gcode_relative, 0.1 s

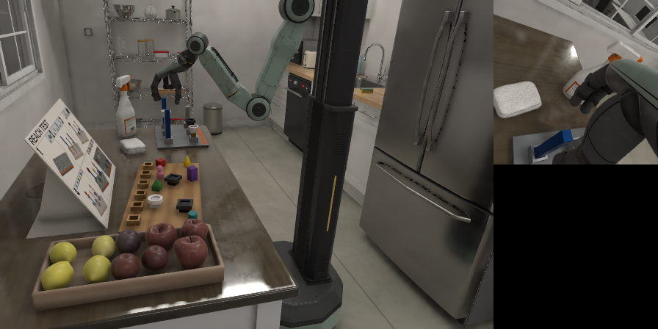R 569 -100 1127, 4 -3 -100, 82 -57 5, 72, tips 19 10 149, 31 102 150, 8 102 150, -13 48 79. Base. Camera 609 1398 1462, -23 -89 -39, -97 23 4

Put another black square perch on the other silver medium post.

G91 G1 X-1.0 Y24.0 Z0.7 A0.1 B-0.1 C1.5 S72.4
